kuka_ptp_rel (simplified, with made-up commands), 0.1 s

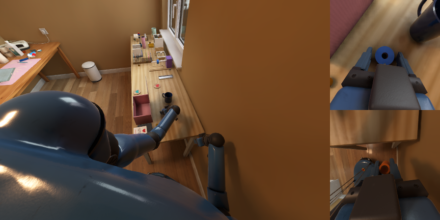R joints -21 2 109 11 -91 -24, 467 -22 95, 24 29 -93, 73 -68 -3, 28. L joints -1 23 59 -39 -67 74, 635 337 21, 31 58 -76, 88 -47 0, 71. Torso joints 684. Base. Camera 95 36 842, 53 29 -79, 48 -88 0

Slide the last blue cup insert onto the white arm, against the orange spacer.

R: GRIP(0.0)
L: PTP_REL {A1 -0.03, A2 -0.07, A3 0.08, A4 0.00, A5 -0.03, A6 0.02}
L: GRIP(31.0)
